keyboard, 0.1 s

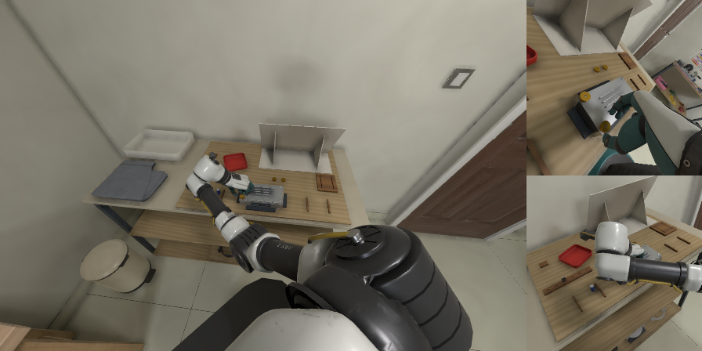R -95 616 493, 0 100 0, 95 0 31, 38, tips 15 20 124, 24 73 125, 6 73 125, -10 40 66, -21 39 59. Base. Head -39 45. Camera 719, 0 72 70, 100 0 0

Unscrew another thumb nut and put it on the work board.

> f3 x1 thumb 0 2 0
